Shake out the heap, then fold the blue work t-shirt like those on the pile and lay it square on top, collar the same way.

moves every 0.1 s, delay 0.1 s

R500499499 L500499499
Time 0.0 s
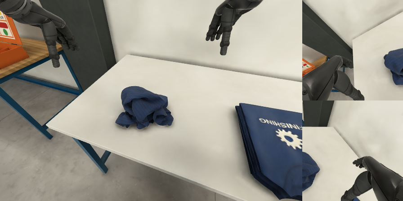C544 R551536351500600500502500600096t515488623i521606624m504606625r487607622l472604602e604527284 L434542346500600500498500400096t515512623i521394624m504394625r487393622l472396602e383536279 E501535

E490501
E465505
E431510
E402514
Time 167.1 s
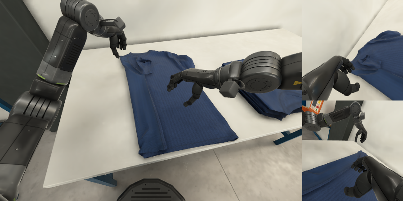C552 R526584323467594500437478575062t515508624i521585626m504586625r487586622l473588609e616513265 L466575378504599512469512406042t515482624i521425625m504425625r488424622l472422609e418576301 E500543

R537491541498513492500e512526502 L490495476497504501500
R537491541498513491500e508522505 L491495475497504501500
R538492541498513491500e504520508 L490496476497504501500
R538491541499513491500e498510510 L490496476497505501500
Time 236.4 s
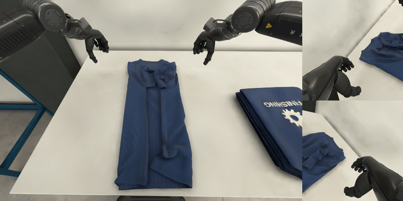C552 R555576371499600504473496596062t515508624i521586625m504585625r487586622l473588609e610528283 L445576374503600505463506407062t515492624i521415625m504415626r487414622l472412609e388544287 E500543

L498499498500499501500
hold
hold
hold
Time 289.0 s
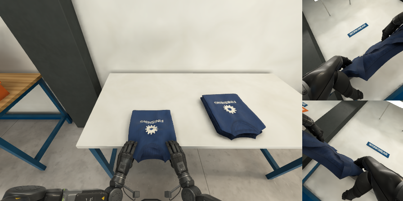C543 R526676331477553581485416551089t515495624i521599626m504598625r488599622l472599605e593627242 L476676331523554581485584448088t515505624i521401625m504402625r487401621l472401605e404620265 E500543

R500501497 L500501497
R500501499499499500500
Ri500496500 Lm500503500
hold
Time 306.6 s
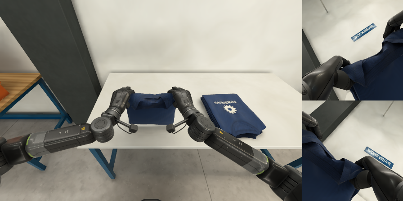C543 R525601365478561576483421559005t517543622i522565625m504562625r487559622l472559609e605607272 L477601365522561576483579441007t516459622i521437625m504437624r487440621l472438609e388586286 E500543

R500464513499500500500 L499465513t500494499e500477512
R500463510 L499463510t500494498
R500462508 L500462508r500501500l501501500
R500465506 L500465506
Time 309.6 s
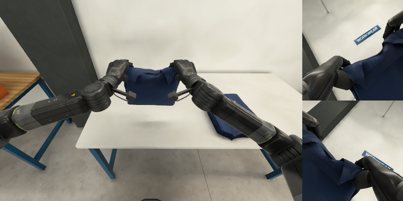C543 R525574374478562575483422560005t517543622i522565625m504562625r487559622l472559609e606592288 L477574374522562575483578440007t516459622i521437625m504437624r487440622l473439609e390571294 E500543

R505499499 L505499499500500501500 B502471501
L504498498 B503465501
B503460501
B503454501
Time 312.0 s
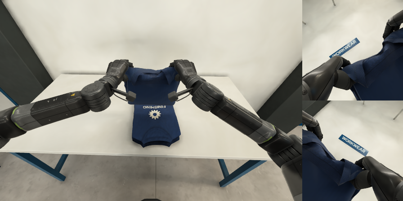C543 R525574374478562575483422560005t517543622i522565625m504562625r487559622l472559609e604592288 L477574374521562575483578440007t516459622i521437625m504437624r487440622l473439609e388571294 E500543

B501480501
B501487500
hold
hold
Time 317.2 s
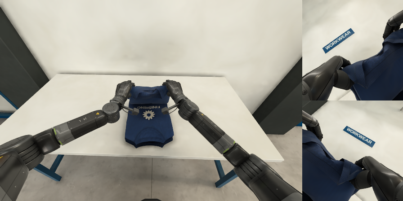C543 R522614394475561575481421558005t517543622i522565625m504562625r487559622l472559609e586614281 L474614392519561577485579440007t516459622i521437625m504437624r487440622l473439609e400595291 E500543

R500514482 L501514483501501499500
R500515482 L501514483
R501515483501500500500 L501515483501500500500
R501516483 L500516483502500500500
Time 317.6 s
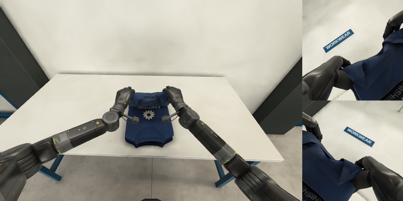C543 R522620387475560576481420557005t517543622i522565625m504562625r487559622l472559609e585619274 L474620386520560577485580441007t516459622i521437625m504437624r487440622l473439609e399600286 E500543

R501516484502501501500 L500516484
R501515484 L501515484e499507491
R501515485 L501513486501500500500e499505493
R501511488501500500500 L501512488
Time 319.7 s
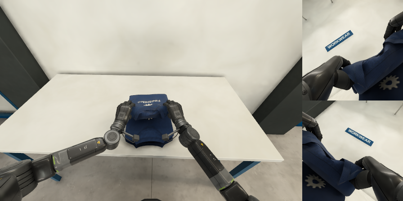C543 R522633374475558577482419556005t517543622i522565625m504562625r487559622l472559609e578630256 L474632372520558579486582444007t516459622i521437625m504437624r487440622l473439609e398607277 E500543

R500509488 L500509488
R501510490 L500510490
R501511491 L501512492500501500500
R501512492 L501513493
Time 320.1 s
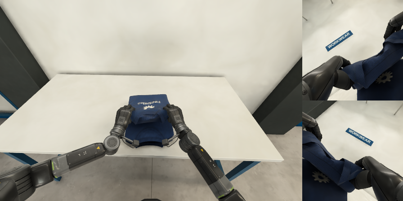C543 R522636370475558577482419555005t517543622i522565625m504562625r487559622l472559609e575632251 L474636368520558579486582444007t516459622i521437625m504437624r487440622l473439609e397609275 E500543

R500513492 L501513493e501503498
R500513493 L501513492
R501513493 L500513493
R501511494501501500500 L501512493
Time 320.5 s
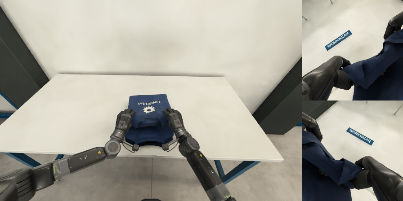C543 R522641367475558577482419556005t517543622i522565625m504562625r487559622l472559609e571634246 L474641366521558579486582444007t516459622i521437625m504437624r487440622l473439609e398610273 E500543

R501510494 L501510494
R500508495 L501507496
R501505497 L500505497
R501502498
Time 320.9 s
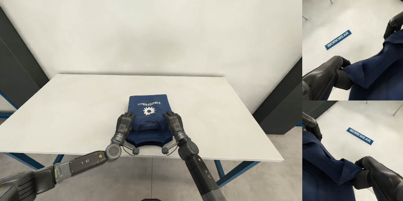C543 R522645365476558578483418555005t517543622i522565625m504562625r487559622l472559609e564635241 L474645364521558579486582444007t516459622i521437625m504437624r487440622l473439609e399612272 E500543

R501500499
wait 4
R501499501
hold
hold
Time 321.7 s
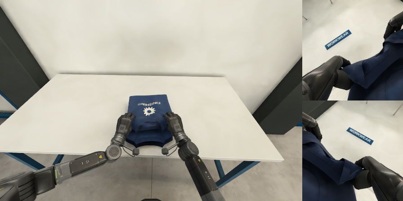C543 R522646365476558578483418555005t517543622i522565625m504562625r487559622l472559609e563636241 L474646364521558579486582444007t516459622i521437625m504437624r487440622l473439609e399612272 E500543

hold
R500499499
hold
R500500498 L500500499
R501501497 L500500498
R501501495499500500500 L500501497
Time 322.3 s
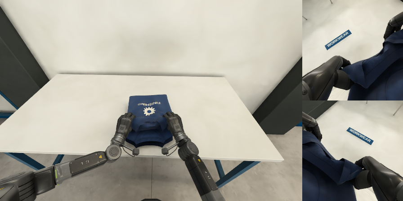C543 R522646365476558578483418555005t517543622i522565625m504562625r487559622l472559609e563636241 L474646364521558579486582444007t516459622i521437625m504437624r487440622l473439609e399612272 E500543

R501500494 L500501496
R501501494 L500501496
R501502494 L500501496
R501502494 L501501497500501501500
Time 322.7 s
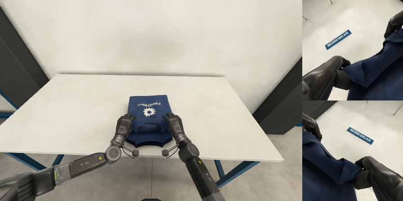C543 R523647363476558577483419556005t517543622i522565625m504562625r487559622l472559609e564636239 L474647363521558579486582444007t516459622i521437625m504437624r487440622l473439609e398612271 E500543

R501502494 L501502496
R501503494 L500503497
R501504495500501500500 L500504497
R501504496 L500504497
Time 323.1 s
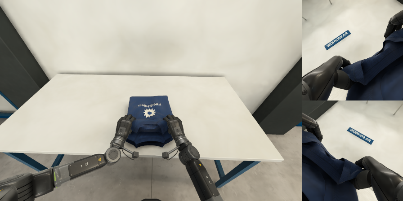C543 R523648361476558577483419556005t517543622i522565625m504562625r487559622l472559609e563636237 L474648361521558579485581444007t516459622i521437625m504437624r487440622l473439609e398613270 E500543

R500503497 L501503497
R500502498
L501501500
hold
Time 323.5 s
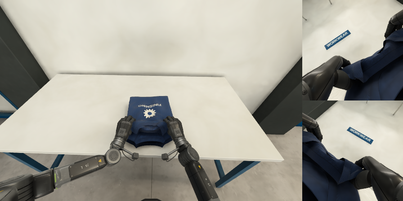C543 R523649360476558578483419556005t517543622i522564625m504562625r487559622l472559609e560636235 L474649361521558579485581444008t516459622i521437625m504437624r487440622l473439609e398613270 E500543

hold
L500499499
hold
hold
hold
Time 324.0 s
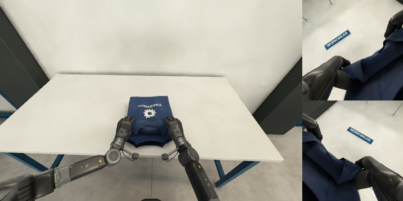C543 R523650360476558578483419556005t517543622i522564625m504562625r487559622l472559609e560636235 L474649361521558579485581444008t516459622i521437625m504437624r487440622l473439609e398613270 E500543

hold
R501498500t501520490 L501497500i500506499
R501496500t500512494i499487496m500494497r500500499l500502500 L501496500t500499499i500504499m500501500r500499500l500498500
R501494500t499494500i499497499m500501499r500506500l500508500 L500494501t499508501i500499500m500498500r500495500l499494500
R501494500t498488502i499498500m500501500r500504500l500506500 L500494500t499511502i500498500m500498501r500495500l500494500
R500494500t498482502i500505500m500507500r500509500l500508500 L500494500t499515502i500493501m500493501r500491500l500491500
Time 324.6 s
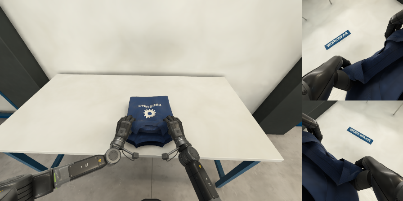C543 R523649360477559578483419556007t517541622i521564625m504562625r487561622l472562609e561636235 L474649361521558579485581444011t516463623i521437625m504436625r487438622l473437609e398613270 E500543

R500494500t498488502i500503500m500504500r500503500l500503500 L501495500t499510501i500496500m500498500r500496500l500496500
R500494500t499486501i500507500m500507500r500507500l501507500 L501495501t500509500i500493500m500494500r500493500l500493500
R501495500t500497500i500502500m500502500r500502500l501503500 L501494500t500501500i500499500m500499500r500499500l500498500
R501495501t501496500i500506500m500506500r500507500l500507500 L501494500t500505500i500494500m500494500r500494500l500494500
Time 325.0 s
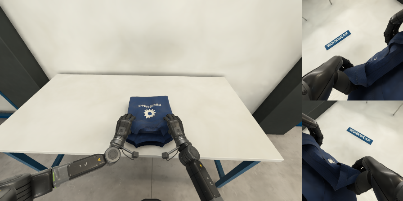C543 R523646360477559578483419556034t514521625i521569625m504570625r487569622l472571609e564636236 L474646361521558579485581444033t515478624i521429625m504430625r487429622l472427609e397612270 E500543

R501494501t501501500i500502500m500502500r500503500l500503500 L500494500t500502500i500498500m500497500r500497500l500497500
R500494500t500495500i500507500m500507500r500507500l500507500 L500494501t500506500i500494500m500493500r500493500l500494500
R500495500t500499500i500502500m500502500r500502500l500502500 L500495501t500502500i500498500m500498500r500498500l500498500
R500495500t500494500i500507500m500506500r500506500l500506500 L501495500t500506500i500494500m500494500r500494500l500494500
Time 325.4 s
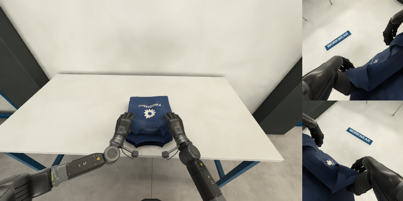C543 R523644360477558578483419556042t515519625i521575625m504575625r487576622l473578609e566635237 L474644361521558579485581444043t515482624i521425625m504424625r487423622l472422609e397612270 E500543

R501495500t500495500m500505500r500505500l500505500 L500495500e498496503
R501496498 L500496498
R501498496 L500497496
R501499493 L500499492
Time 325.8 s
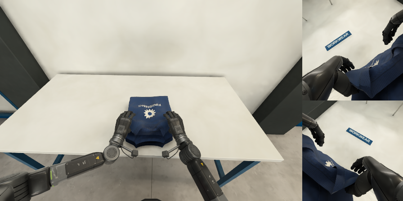C543 R523643360477558578483419556052t515513625i521580625m504580625r487581622l472583610e568635237 L474643361521558579485582444052t515487624i521420625m504420625r487419622l472417609e396611271 E500543

R502499490 L500499491
R503499488 L500500489
R503499488 L500500487
R503500487 L499500486
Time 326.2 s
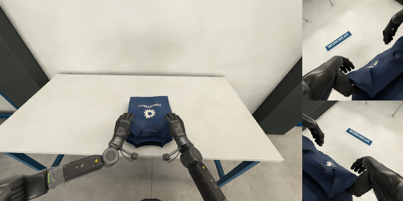C543 R523643356477558578483419556052t515513625i521580625m504581625r487581622l472583609e568635234 L474643357521558579485581444052t515487624i521420625m504420625r487419622l472417609e395611269 E500543

R502499486 L499499486
R502500486 L499500486
R503500486 L500501486
R503502486 L500502486
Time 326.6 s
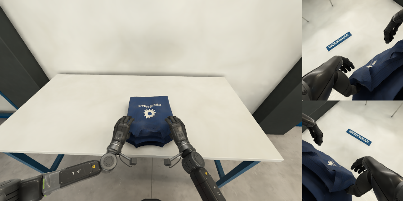C543 R524643351477558578483419556052t515513625i521580625m504581625r487581622l472583609e569635229 L473643352521558579485581444052t515487624i521420625m504420625r487419622l472417609e393611266 E500543

R503503486 L499502487
R502504486 L499503486
R502504486 L499503487e496499495
R502503486 L500504486e497499495
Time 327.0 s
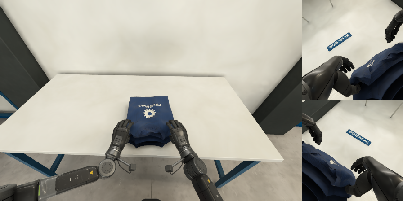C543 R525644345476558578483419556052t515513625i521580625m504581625r487581622l472583609e567634223 L473644346521558579485581444052t515487624i521420625m504420625r487419622l472417609e392611263 E500543

R503503487 L500503487e497499495
R503503487 L500503486
R503503487 L499503487
R503501486 L499502486
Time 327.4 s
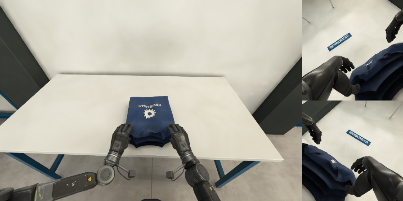C543 R526646341477558578483419556052t515513625i521580625m504581625r487581622l472583609e565634217 L472645342521558579485582444051t515485624i521420625m504420625r487419622l472417609e390611261 E500543

R503500485 L499502485
R503500484 L499500484
R503500482 L499500483
R504500481e492493478 L499499480
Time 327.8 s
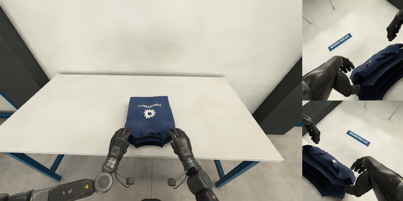C543 R527646334477558578483419556052t515513625i521580625m504581625r487581622l472583609e564632210 L472646335521558579485581444052t515487624i521420625m504420625r487419622l472417609e389611258 E500543

R504500479e490492477 L499500480
R504500479e490491477 L499500478
R504500479e491490477 L499500479
R503500481e491490480 L499500481
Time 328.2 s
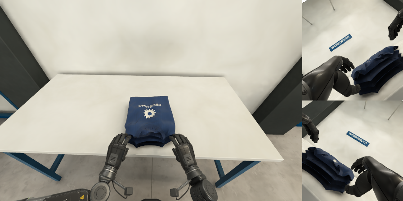C543 R528646326477558578483419556052t515513625i521580625m504581625r487581622l472583609e560629201 L471646326521558579485581444052t515487624i521420625m504420625r487419622l472417609e387610254 E500543

R503500483e492491482 L499500484
R503500487e494493486 L499500487
R502500491e495495490 L500500491
R501500496e497497494 L500500495
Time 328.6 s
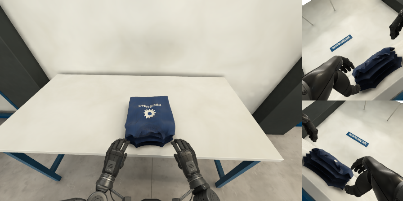C543 R529646319477558578483419556052t515513625i521580625m504581625r487581622l472583609e557625195 L470646320521558579485582444052t515487624i521420625m504420625r487419622l472417609e385610250 E500543

R501500499e499498498
Re500499499
hold
hold
hold
